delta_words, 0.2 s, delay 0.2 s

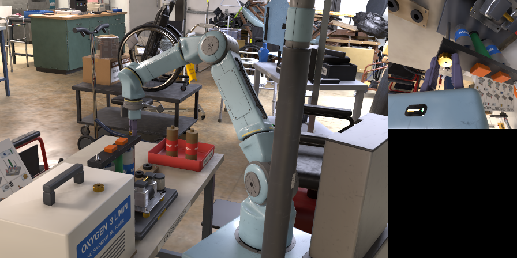R -189 494 1389, 0 100 -1, 33 -1 -94, 25. Base. Camera 735, 1 32 95, 100 -4 0

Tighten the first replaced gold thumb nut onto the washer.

R left 11 down 1 away 1 cw 50 close 4
